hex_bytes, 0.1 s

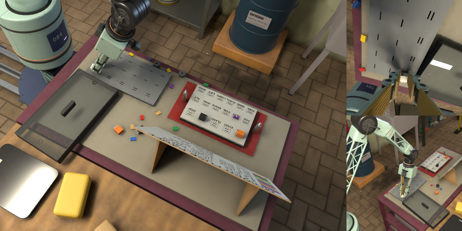R -212 883 701, -41 90 12, -27 0 -96, 21. Base. Camera 1800, 7 87 49, 100 -8 0

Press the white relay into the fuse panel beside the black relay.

7CA7FD7567F98037C4FFF800800800
